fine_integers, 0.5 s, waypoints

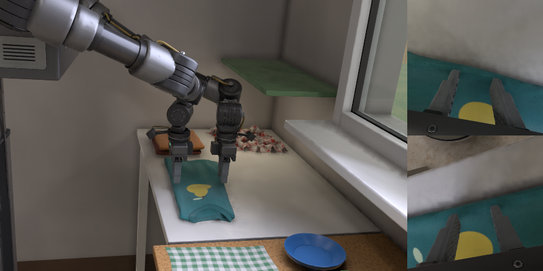R 440 63 781, 0 0 -100, -3 100 0, 40. L 590 71 781, -1 0 -100, 3 -100 0, 40. Base. Camera 316 -1285 1386, 14 94 -32, 99 -12 8
44039,6336,78112,534,-31372,37,4046,58985,7134,78135,31366,488,-84,4040,0,0,0

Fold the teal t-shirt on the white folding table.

44057,6254,75632,561,-31407,13,4046,59177,6949,75626,31390,492,-133,4040,0,0,0
